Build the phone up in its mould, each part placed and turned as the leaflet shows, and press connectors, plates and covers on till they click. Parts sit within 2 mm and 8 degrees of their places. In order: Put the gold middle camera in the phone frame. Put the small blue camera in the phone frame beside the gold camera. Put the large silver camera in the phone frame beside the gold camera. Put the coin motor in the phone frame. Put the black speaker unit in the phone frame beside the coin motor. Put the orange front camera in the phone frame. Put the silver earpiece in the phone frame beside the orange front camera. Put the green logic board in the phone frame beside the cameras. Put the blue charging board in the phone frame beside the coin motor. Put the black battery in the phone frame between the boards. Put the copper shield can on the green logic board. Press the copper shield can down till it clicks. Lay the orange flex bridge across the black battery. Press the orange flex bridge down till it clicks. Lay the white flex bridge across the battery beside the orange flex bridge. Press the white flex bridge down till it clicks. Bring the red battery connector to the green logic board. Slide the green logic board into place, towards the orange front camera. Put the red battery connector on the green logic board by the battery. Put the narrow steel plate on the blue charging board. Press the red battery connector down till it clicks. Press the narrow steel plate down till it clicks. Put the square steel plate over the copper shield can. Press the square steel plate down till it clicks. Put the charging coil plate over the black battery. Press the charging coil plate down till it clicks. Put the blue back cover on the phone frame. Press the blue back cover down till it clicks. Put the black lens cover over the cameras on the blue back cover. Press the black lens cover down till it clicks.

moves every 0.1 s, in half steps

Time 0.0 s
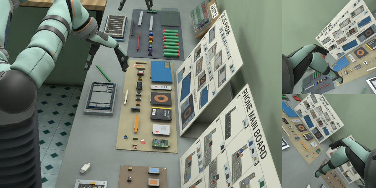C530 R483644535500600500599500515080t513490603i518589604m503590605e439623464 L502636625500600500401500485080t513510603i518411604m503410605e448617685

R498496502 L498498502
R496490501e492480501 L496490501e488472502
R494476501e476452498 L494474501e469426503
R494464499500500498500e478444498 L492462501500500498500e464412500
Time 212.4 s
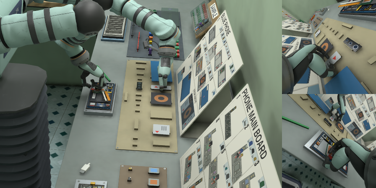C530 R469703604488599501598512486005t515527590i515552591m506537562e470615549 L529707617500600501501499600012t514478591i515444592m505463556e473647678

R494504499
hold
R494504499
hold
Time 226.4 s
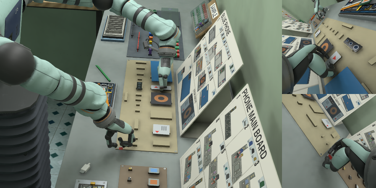C530 R495706526495600499598505518005t515527590i515552592m506537562e436614478 L529707617500600501501499600011t514478590i515445591m505463556e472647678

hold
Ri499500500
hold
R500498502
hold
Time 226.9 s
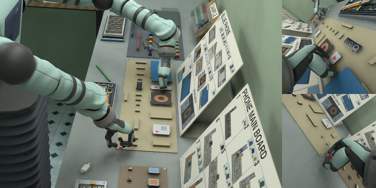C530 R495706526495600499598505518005t515527590i515552592m506537562e436614478 L529707617500600501501499600011t514478590i515445591m505463556e472647678

Ri499501500
hold
hold
R496504501
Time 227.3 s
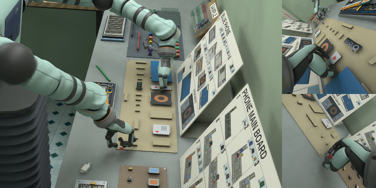C530 R495706526495600499598505518005t515527590i515553592m506537562e436614478 L529707617500600501501499600011t514478590i515445591m505463556e472647678

R496512501
R498510500i500499500
R498506502
hold
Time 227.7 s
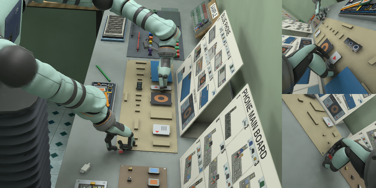C530 R495709526495600499598505518005t514527590i515552592m506537562e437616478 L529707617500600501501499600011t514478590i515445591m505463556e472647678

R500498502
R499498504
R499498506
R501496508
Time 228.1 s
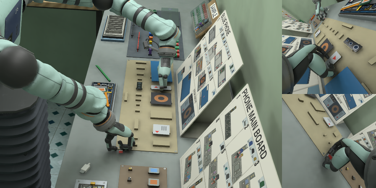C530 R495709526495600499598505518005t514527590i515552592m506537562e437616478 L529707617500600501501499600011t514478590i515445591m505463556e472647678

R501496508
R500496510
R500496514
R499496516
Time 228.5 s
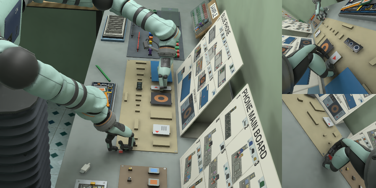C530 R495709526495600499598505517004t514527590i515550591m506537562e438616478 L529707616500600501501499600011t514478591i515445591m505463556e472647678

R499496518i499502500
R501496520
R500494522i499503500
hold
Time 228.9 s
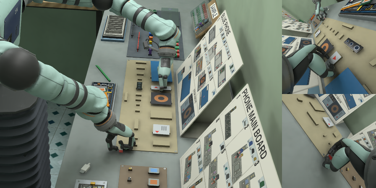C530 R495709528495600500598505517004t515527590i515551591m506537562e439617479 L529707616500600501501499600012t514478591i515445591m505463556e472647678

R500494514i499503501
R501488506
R498482498
R498478489
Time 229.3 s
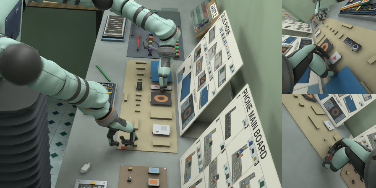C530 R496707530495600499598505518006t515527590i515554592m506537562e439615479 L529707617500600501501499600011t514478591i515445591m505463556e472647678

R498476486i500499500
R499482492
hold
Ri500499500
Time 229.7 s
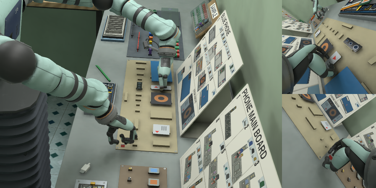C530 R496704527495600499598505518006t515527590i515553592m506537562e437613478 L529707617500600501501499600011t514478591i515445591m505463556e472647678

hold
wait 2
R498496500i500499499
hold
R498498500 Lt499497499
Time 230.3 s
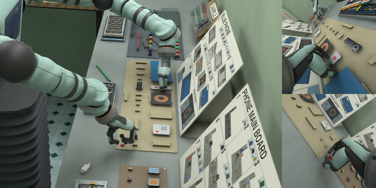C530 R496704527495600499598505518005t515527590i515552592m506537562e437613478 L529707617500600501501499600011t514478591i515445591m505463556e472647678

R498498500
hold
hold
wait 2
Ri500500501
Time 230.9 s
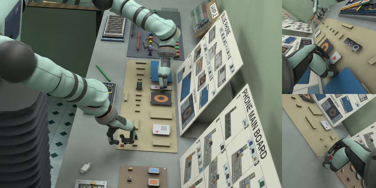C530 R496704527495600499598505518005t515527590i515552591m506537562e436613478 L529707617500600501501499600011t514478591i515445591m505463556e472647678

hold
hold
hold
R503496509500502500500t500496500i499504499
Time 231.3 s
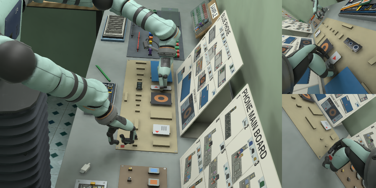C530 R496704527495600499598505518005t515527590i515552592m506537562e436613478 L529707617500600501501499600011t514478591i515445591m505463556e472647678

R512496516500504498500t500495500i499506499
R520498526499506496500i499506499
R527500533499508496500i499504500
R529502537500508498500
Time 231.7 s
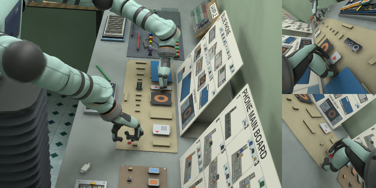C530 R500704532497600499599504514013t514522590i514558591m506537562e442615482 L529707617500600501501499600011t514478591i515445592m505463556e472647678

R525504534500506498500
R518504525501504496500
R512502516501504496500i500499500
hold
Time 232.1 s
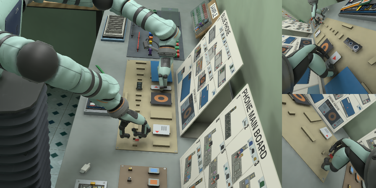C530 R505705538498600500599502510013t514522590i514559591m506537562e448617486 L529707617500600501501499600011t514478591i515445592m505463556e472647678

R500498502
Ri500499500
hold
Ri500499500
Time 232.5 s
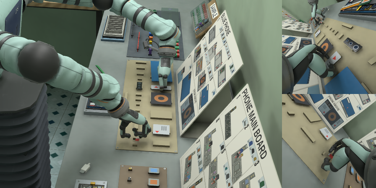C530 R505706538498600500600502510013t514522590i514558591m506537562e448617486 L529707617500600501501499600011t514478591i515445592m505463556e472647678

hold
hold
hold
R498504502
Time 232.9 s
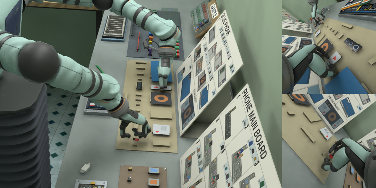C530 R505706538498600500600502510012t514522590i514557591m506537562e448617486 L529707617500600501501499600011t514478591i515445592m505463556e472647678

R497512504500500502500
R497510504
R500506502i500499500
Ri500499501
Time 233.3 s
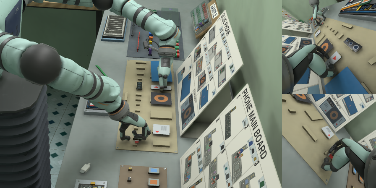C530 R505708538497600500600503510012t514522590i514557591m506537562e449619487 L529707617500600501501499600011t514478591i515445592m505463556e472647678

hold
R497498504
R497498506
R497498506
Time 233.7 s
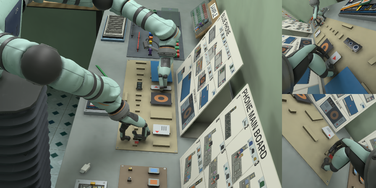C530 R505708539497600500600503510012t514522590i514556592m506537562e449619487 L529707617500600501501499600011t514478591i515445592m505463556e472647678

R497498506
R499498506
R499498506i500501499
R499498508
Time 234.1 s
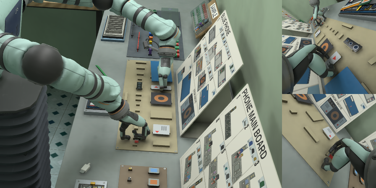C530 R505709540497600500600503510012t514522590i514556592m506537562e450619488 L529707617500600501501499600011t514478591i515445592m505463556e472647678

R499498508
R499496508
hold
hold
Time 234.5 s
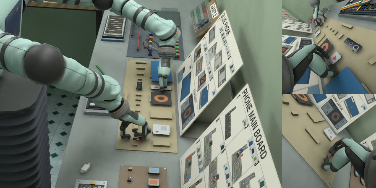C530 R505709541497600500600503510013t514522590i514557591m506537562e450619488 L529707617500600501501499600011t514478591i515445592m505463556e472647678

R498496502
R500490502
R500482502
R499476496i500499500
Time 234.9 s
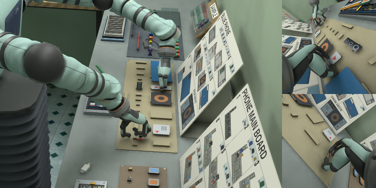C530 R506707541497600500600503510013t514522590i514557591m506537562e450618488 L529707617500600501501499600011t514478591i515445592m505463556e472647678

R499476492
R499486494i500500501
R498494498
hold
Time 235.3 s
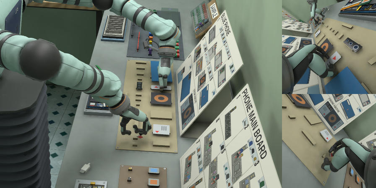C530 R506704540497600500600503510012t514522590i514557592m506537562e449616487 L529707617500600501501499600011t514478591i515445592m505463556e472647678

hold
hold
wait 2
R491496494504506501500i500499499
R482496485506512501500
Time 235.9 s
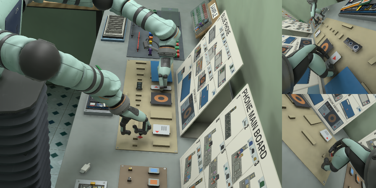C530 R505704539497600501600503508012t514522590i514557592m506537562e448616487 L529707617500600501501499600011t514478591i515445592m505463556e472647678

R470500473510518502500
R459504465516524503500
R455506462516526503500
R459506465516524501500
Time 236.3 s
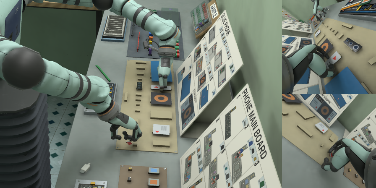C530 R497705532497599511600504492012t514522590i514556591m506537562e440618479 L529707617500600501501499600011t514478591i515445592m505463556e472647678

R470506475512518500500
R480506485506512501500
R491508494e502500500
R496510499i500501500
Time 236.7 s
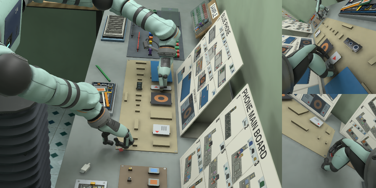C530 R493707529498598518598505482012t514522590i514556591m506537562e435619476 L529707617500600501501499600011t513478591i515445592m505463556e472647678

R498508502500500500500
R498506502
hold
hold
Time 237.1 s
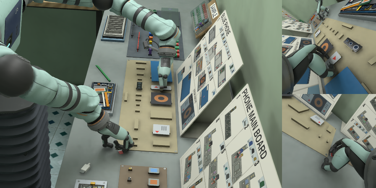C530 R493709529498598518598505482013t514522590i514557591m506537562e435620476 L529707617500600501501499600011t513478591i515445592m505463556e472647678

R500498502
R499498504i500500501
R499496506i499500501
R499498506
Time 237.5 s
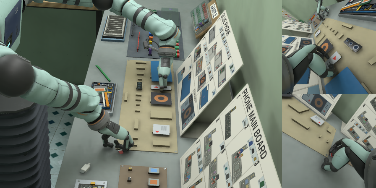C530 R493709529498598518598505482012t514522590i514557592m506537562e436620476 L529707617500600501501499600011t513478591i515445592m505463556e472647678

R499498506
R497498506
R497498506
R499498508 Lt500497498i500504499
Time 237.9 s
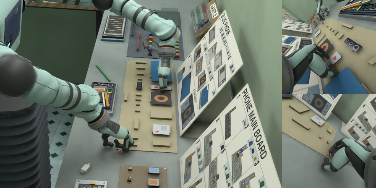C530 R493709529498598518598505482013t514522590i514557592m506537562e436620476 L529707617500600501501499600011t513478591i515445592m505463556e473647678

R498498510i500499500
hold
R500500512
R499498508
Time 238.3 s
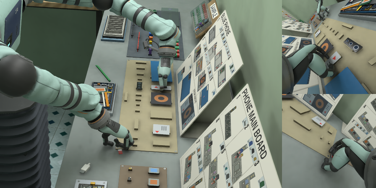C530 R493709531498598518598505482012t514522590i514556591m506537562e437621477 L529707617500600501501499600011t513477590i514444592m505463556e472647678

R497496504
R498494502
R498488502
R498482500
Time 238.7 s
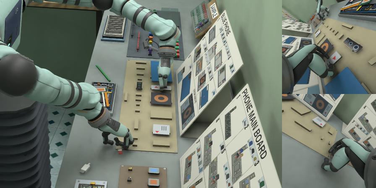C530 R493708531498598518598505482012t514522590i514556592m506537562e437620477 L529707617500600501501499600011t513477590i514444592m505463556e472647678

R499478494
R498478488
R498486489
R498494498
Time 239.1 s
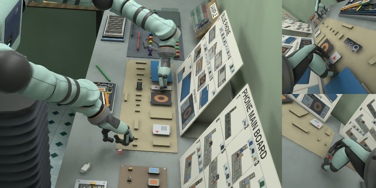C530 R493705529498598518598505482012t514522590i514556592m506537562e434618476 L529707617500600501501499600011t513477590i514444592m505463556e472647678

hold
hold
hold
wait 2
R498488502
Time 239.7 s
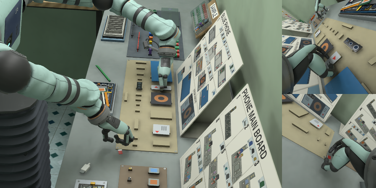C530 R493704529498598518598505482012t514522590i514556592m506537562e434618476 L529707617500600501501499600011t513477590i514444592m505463556e472647678

R497480504500502500500t500497500i500503500
R495478517500508500500t499492501i499508500
R490478537498518500500t499491500i499509499
R482480562494530501500t499494500
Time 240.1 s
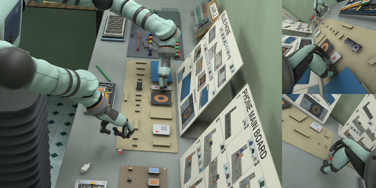C530 R492700534500599517596505472024t514514591i513564591m506537562e436616477 L529707617500600501501499600011t513477590i514444592m505463556e472647678

R478480586494540501500e590492571
R476482599494546501500i500501500e606492600
R473484603491550503500
R471486605491550505500
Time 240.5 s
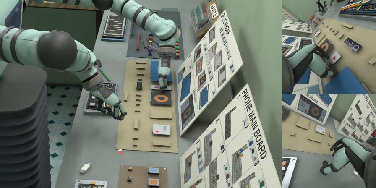C530 R487697553504599512583504444026t513513590i513566591m506537562e457615497 L529707617500600501501499600011t513477590i514444592m505463556e473647678

R471490607491550505500
R471494607491552505500
R473496605493550505500
R473500605495550505500
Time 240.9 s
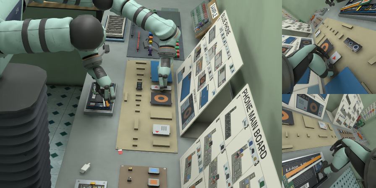C530 R481696579503600504551502414026t513513590i513566591m506537562e470617529 L529707617500600501501499600011t513477590i514444592m505463556e473647678

R472502601495550505500
R473506593497544506500e502540604
R477508581499538506500e495542584
R485510558499530504500e492532562
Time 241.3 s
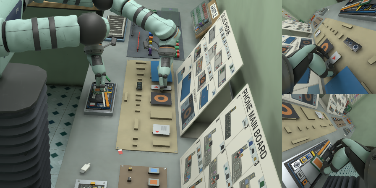C530 R475698598499600500520500402026t513513590i513566591m506537562e470625553 L529707617500600501501499600011t513477590i514444592m505463556e473647678

R490510535500518502500e494524538
R494504515
R497498504502502498500
hold
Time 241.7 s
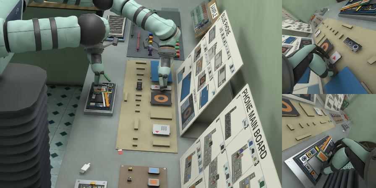C530 R474699602499600500514500401026t513513590i513566591m506537562e470628558 L529707617500600501501499600011t513477590i514444592m505463556e473647678

hold
Lt501498500i501505498
hold
R499498496
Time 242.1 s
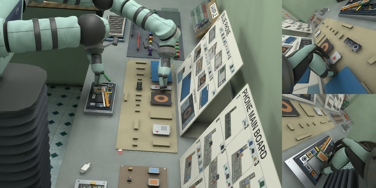C530 R474699602499600500514500401026t513513590i513566591m506537562e470628558 L529707617500600501501499600011t514478591i514444592m505463556e473647678

R499498494
hold
hold
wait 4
R498508500498502500500
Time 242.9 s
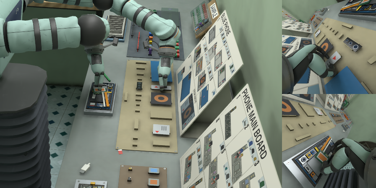C530 R474699601499600500514500401026t513513590i513566591m506537562e470628558 L529707617500600501501499600011t514478591i515444592m505463556e473647678

R498520500496502497500
R498520500496502497500
R498514498
R498508498
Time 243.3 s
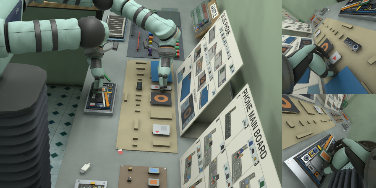C530 R475704601500600498512498401026t513513590i513566591m506537562e469631560 L529707617500600501501499600011t514478591i515444592m505463556e473647678

R498502498
hold
R498498498
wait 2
Rt500502500i500497500
Rt500505500i500495500
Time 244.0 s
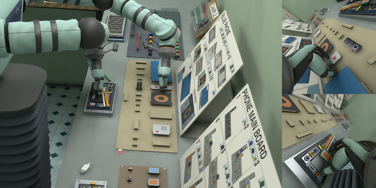C530 R475704601501600498512498401026t513513590i513566591m506537562e469632560 L529707617500600501501499600011t514478591i515444592m505463556e473647678

hold
Ri500495500
Ri500495500
Rt500498500i500498500
Rt500501499i500497499m500499498
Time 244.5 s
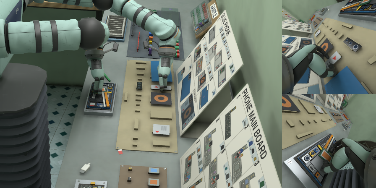C530 R475704601501600498512498401020t513516591i514561592m506537562e469631560 L529707617500600501501499600011t514478591i515444592m505463556e473647678

Rt500505499i501495498m500500497
hold
Rt501507498i501493498m500500497
hold
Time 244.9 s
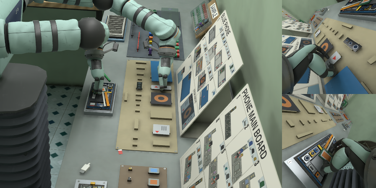C530 R475704601501600498512498401020t513516591i514561592m506537559e469631560 L529707617500600501501499600011t514478591i515444592m505463556e473647678

Rm500500497
hold
hold
R498496500m500500498
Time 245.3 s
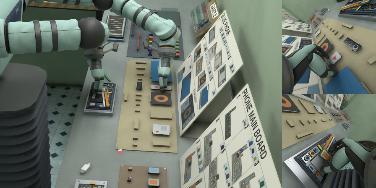C530 R475704601501600498512498401020t514516591i514561592m506537556e469631560 L529707617500600501501499600011t514478591i515444592m505463556e473647678

R498492500
R498488498
R498486498t500506498m500501498
R499490504500504500500
